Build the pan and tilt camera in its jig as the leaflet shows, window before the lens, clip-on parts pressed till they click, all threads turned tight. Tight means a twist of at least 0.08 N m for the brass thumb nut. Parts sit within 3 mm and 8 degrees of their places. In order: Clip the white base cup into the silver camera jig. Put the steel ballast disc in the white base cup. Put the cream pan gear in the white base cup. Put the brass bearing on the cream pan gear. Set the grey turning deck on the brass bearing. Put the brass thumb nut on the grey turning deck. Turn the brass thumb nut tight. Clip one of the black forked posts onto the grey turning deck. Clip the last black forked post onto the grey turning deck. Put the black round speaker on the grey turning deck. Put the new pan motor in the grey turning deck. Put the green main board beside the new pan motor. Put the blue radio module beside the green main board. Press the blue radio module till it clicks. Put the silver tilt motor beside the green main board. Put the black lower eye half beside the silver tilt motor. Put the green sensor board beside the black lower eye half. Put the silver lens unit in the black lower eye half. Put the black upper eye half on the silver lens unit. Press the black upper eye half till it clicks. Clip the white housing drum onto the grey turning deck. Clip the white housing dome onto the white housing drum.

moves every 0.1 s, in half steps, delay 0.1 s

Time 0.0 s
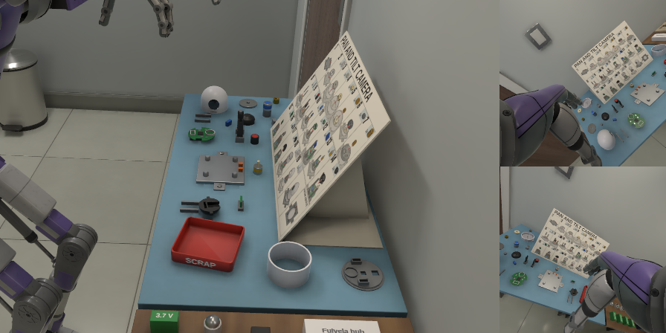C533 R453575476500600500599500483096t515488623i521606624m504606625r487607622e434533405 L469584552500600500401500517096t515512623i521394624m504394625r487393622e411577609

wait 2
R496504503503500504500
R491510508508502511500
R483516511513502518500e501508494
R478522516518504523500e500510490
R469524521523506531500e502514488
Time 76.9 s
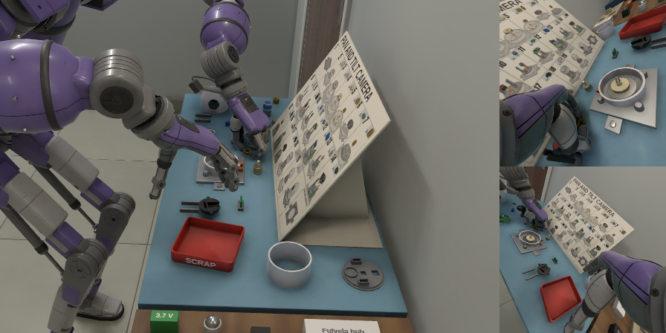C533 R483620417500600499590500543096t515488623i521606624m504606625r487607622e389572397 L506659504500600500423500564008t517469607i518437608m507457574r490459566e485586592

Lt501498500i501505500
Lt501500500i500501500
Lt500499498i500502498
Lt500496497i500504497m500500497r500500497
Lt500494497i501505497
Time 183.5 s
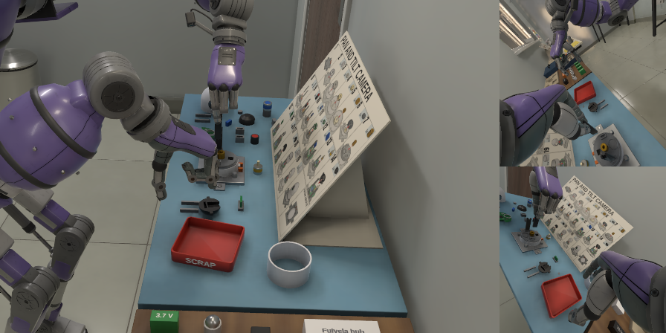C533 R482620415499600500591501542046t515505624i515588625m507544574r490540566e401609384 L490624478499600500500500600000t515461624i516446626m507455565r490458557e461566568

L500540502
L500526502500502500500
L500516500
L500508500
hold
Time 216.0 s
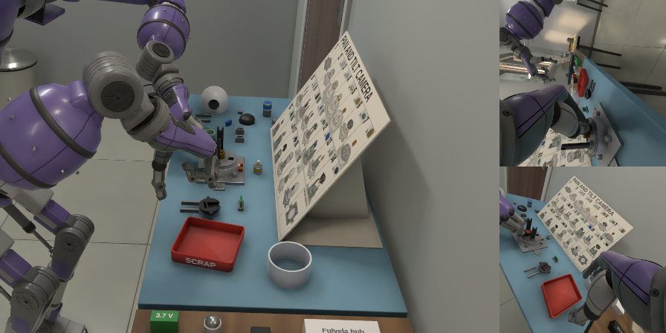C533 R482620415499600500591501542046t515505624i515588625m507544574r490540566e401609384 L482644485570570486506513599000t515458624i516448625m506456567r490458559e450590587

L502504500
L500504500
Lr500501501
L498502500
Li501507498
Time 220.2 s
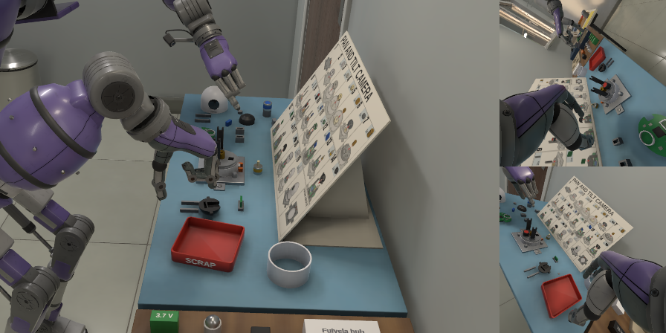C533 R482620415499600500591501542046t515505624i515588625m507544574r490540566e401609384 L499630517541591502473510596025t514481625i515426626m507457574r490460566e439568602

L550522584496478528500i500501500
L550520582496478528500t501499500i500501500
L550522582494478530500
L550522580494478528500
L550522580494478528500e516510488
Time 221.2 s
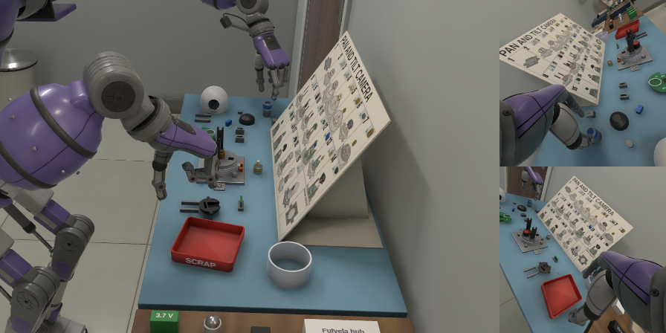C533 R482620416499600500591501542046t515505624i515588625m507544574r490540566e401609384 L518640551501600500443501582023t515480625i515426626m507457574r490460566e441573600

L504512502
L500508500
hold
hold
hold
hold
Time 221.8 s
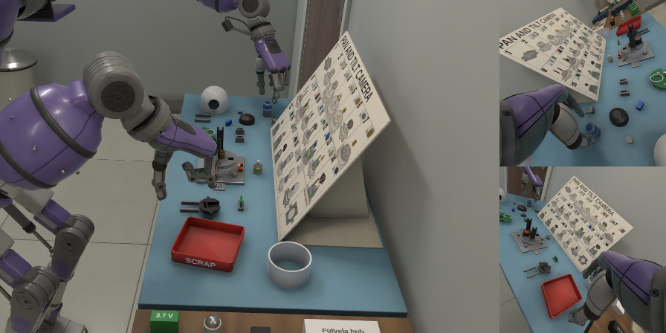C533 R482620415499600500591501542046t515505624i515588625m507544574r490540566e401609384 L519643552500600500442500582023t515480625i515426626m507457574r490460566e441574600

L500512498
L500524498
L500528498
L500522500
L500514500
L500510500
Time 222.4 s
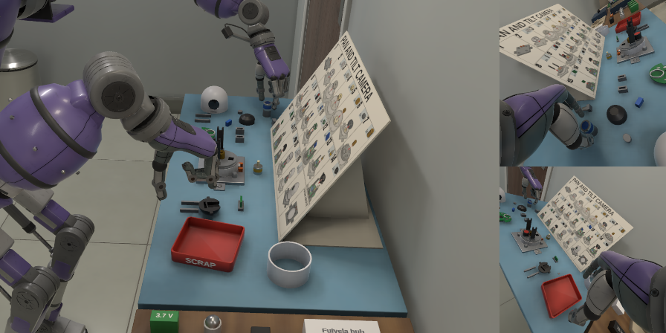C533 R482620415499600500591501542046t515505624i515588625m507544574r490540566e401609384 L519648552500600500442500582023t515480625i515426626m507457574r490460566e442576599

hold
hold
hold
Lt500494500i500507500
hold
Lt500495500i500507500
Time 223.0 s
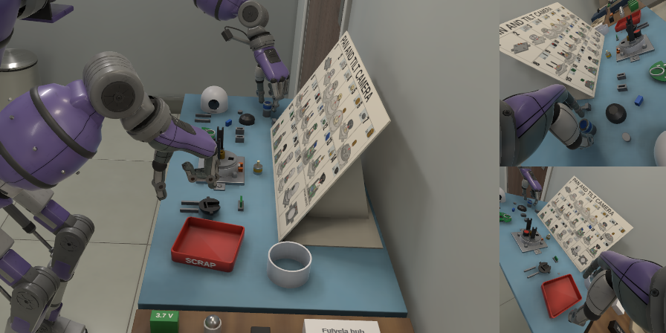C533 R482620415499600500591501542046t515505624i515588625m507544574r490540566e401609384 L519649552500600500442500582019t515477625i515430626m507457574r490460566e442577599

Lt500495500i501507500
Lt500495500i501507500
Lt500495500i501507500
Lt500497499i500505499
Lt500493498i501509497m500500499r500500499
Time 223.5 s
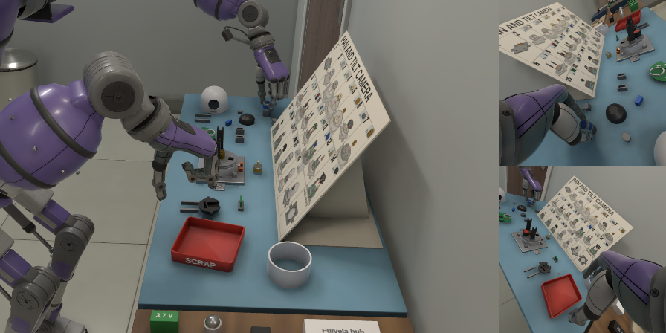C533 R482620415499600500591501542046t515505624i515588625m507544574r490540566e401609384 L519648552500600500442500582010t515472625i516437627m507457574r490460566e442576599

Lt501487496i502513495m500500497r500500497
Lt501486496i502514495
Lm500500497r500500497
Lm500500497r500500497
Lm500500497
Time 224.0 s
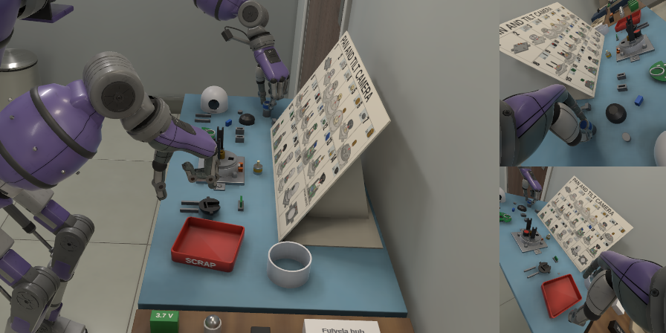C533 R482620415499600500591501542046t515505624i515588625m507544574r490540566e401609384 L519649552500600500442500582008t515471624i515439626m507456570r490460562e442577599

Lm500500497r500500497
hold
L500496500m500500497r500499497
L500488500
L498474498m500500497r500499498e500486502
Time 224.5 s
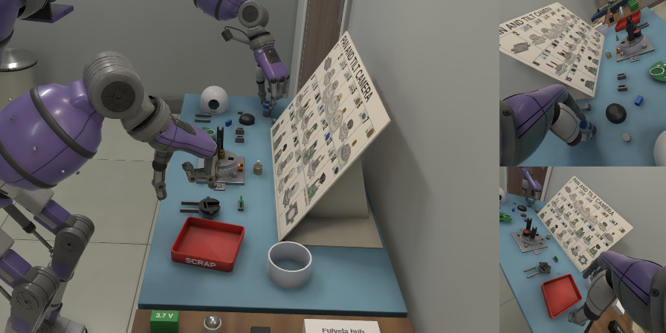C533 R482620415499600500591501542046t515505624i515588625m507544574r490540566e401609384 L519648552500600500442500582009t515471624i515439626m507456566r490459558e442576599

L496456492500502500500e496476504
L490448470500508500500e500474500
L482450438500516500500m500499499r500498499e510476490
L474460414500522502500e516480482
L470462404498524500500e520482478
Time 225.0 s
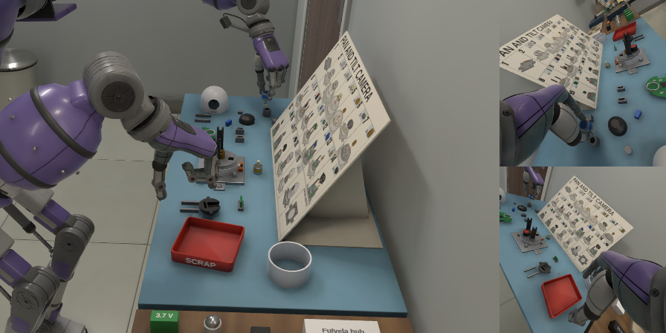C533 R482620416499600500591501542046t515505624i515588625m507544574r490540566e401609384 L516638545500600500447500585009t515471624i515439626m507456563r490458556e442571599

L468466402500526500500e522482474
L470468404500526500500e528482466
L470466402500526502500e530480462
L470466404498526502500e530484458
L468466402498526500500e532484452
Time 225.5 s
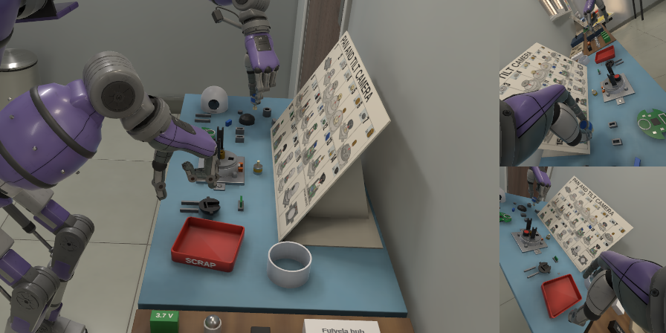C533 R482620415499600500591501542046t515505624i515588625m507544574r490540566e401609384 L509629521500600500467500594009t515471624i515439626m507455563r490457555e449566591

L468468402500526500500e530484450
L470474404500524500500e530488446
L470480402500524500500e532492438
L470500406498524500500e532500434
L474528420498522500500
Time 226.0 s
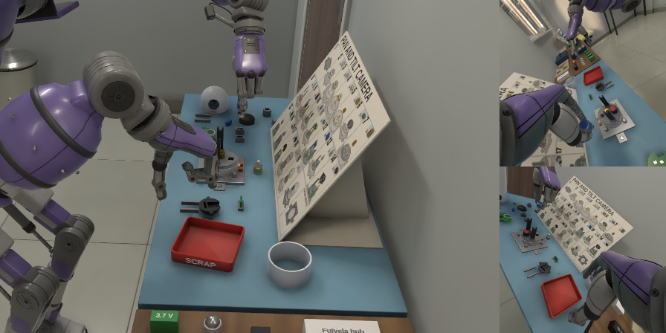C533 R482620416499600500591501542046t515505624i515588625m507544574r490540566e401609384 L501622496500600500489500599009t515471624i515439626m507455563r490457555e457563577

L484554448498514500500
L494562476
L498560494
L500544500500500500500
L500530502
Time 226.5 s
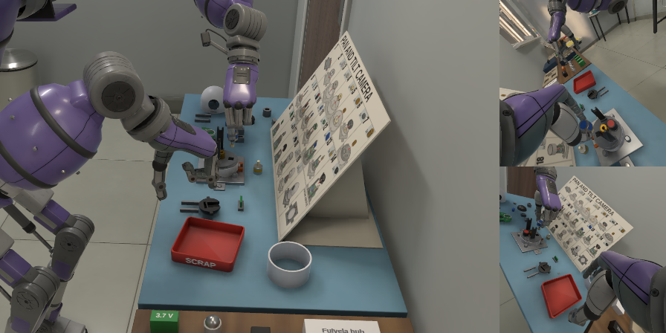C533 R482620416499600500591501542046t515505624i515588625m507544574r490540566e401609384 L497634483500600499500501600009t515471624i515439626m507455563r490457555e461569568

L500520502
L500512502
L500506500e500492498
Le500492498
hold
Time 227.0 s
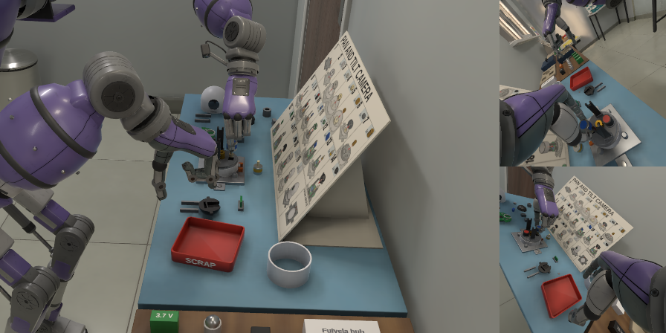C533 R482620416499600500591501542046t515505624i515588625m507544574r490540566e401609384 L497639484500600500500500600009t515471624i515439626m507455563r490457555e462572568

hold
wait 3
L500502500502500500500
L500504498504500498500
L500508498
L498510498
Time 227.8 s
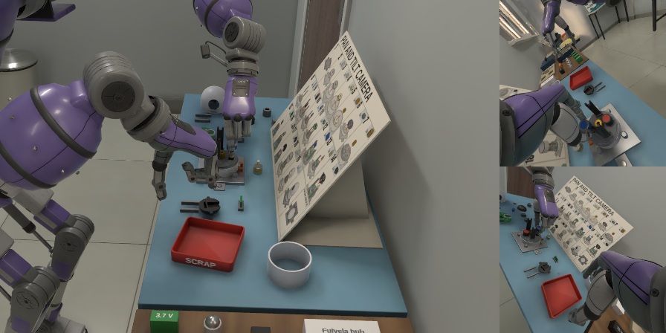C533 R482620416499600500591501542046t515505624i515588625m507544574r490540566e401609384 L497639484500600501500499600009t515471624i515439626m507455563r490457555e462571567

L500512500
L500510500
L500510500
L500510500
L500510500
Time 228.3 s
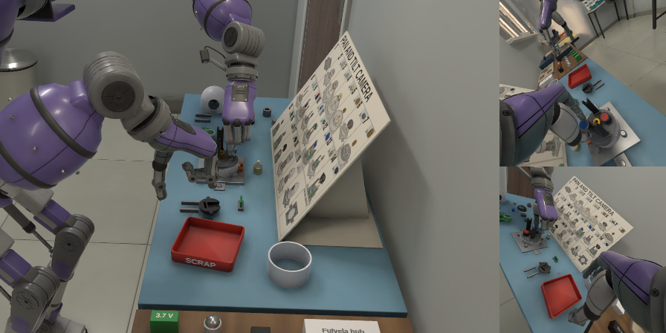C533 R482620415499600500591501542046t515505624i515588625m507544574r490540566e401609384 L497642483501600501500499600009t515471624i515439626m507455563r490457555e462573566

L500510500
L500510500
L500510500
L500506500
hold
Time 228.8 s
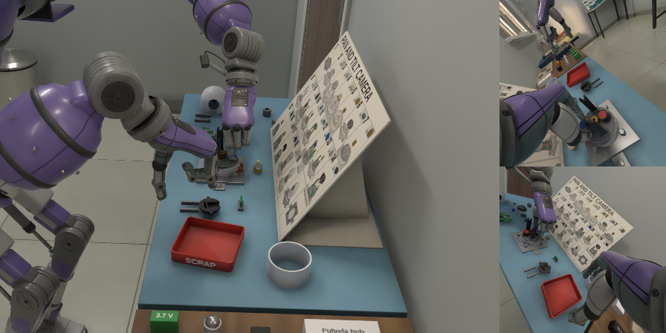C533 R482620415499600500591501542046t515505624i515588625m507544574r490540566e401609384 L497645483501600501500499600009t515471624i515439626m507455563r490457555e462574566

L500502500
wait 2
Lt500493498i501507498
L500500500t500500501i500501500
Lt500501500i500499500
Lt500501500i500498500
L500494500t500502499i500498499
L500484500t500502500i499497500
L500464500t500504500i499494500m500502503r500502504
L500446500t500502500i500495500m500503505r500503506e498468504
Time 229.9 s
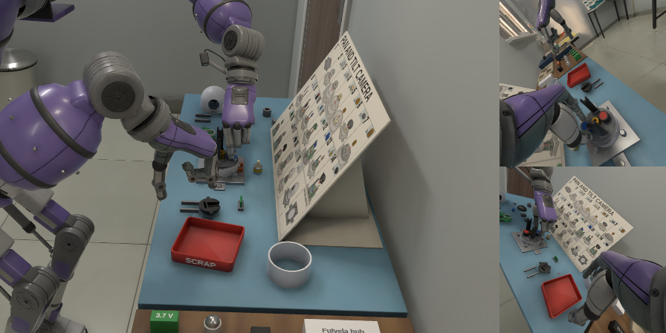C533 R482620415499600500591501542046t515505624i515588625m507544574r490540566e401609384 L497643483501600501500499600015t515475625i515435626m507455563r490457556e462573566

L500432500t500500499m499500505r500503507e498460502
L500428500t500499500m499500506r500501506e496462504
L500440500m500499506r500500504e496470504
L500460500i500501500
L500478500m500500502r500500501
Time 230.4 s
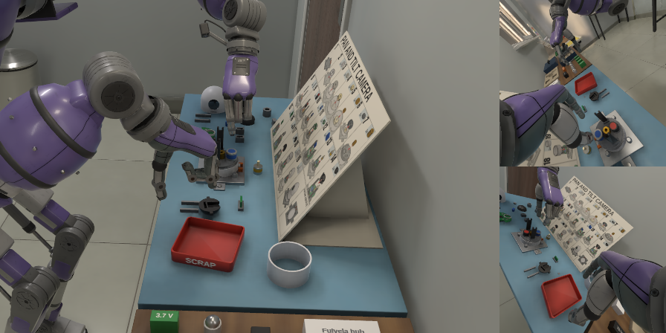C533 R482620415499600500591501542046t515505624i515588625m507544574r490540566e401609384 L497626483501600501500499600017t515475625i515430625m507457573r490460565e461564568

Lm500500501r500500501
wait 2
Lt500501500i500498500
Lt500508502i499489502
Lt500521501i499476501
Lt500530499i500470498
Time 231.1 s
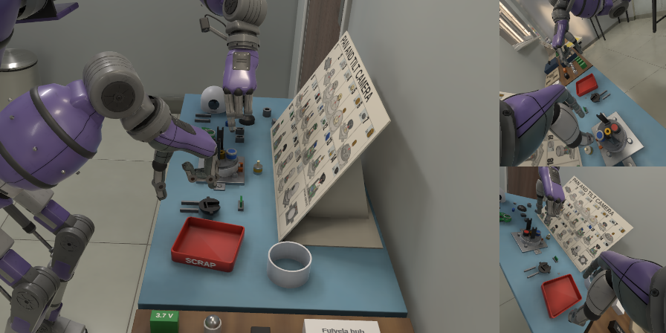C533 R482620415499600500591501542046t515505624i515588625m507544574r490540566e401609384 L497625483501600501500499600026t515481626i515423627m507457574r490460566e461564568

Lt500528497i501476496m500500501
Li501487497
hold
hold
hold
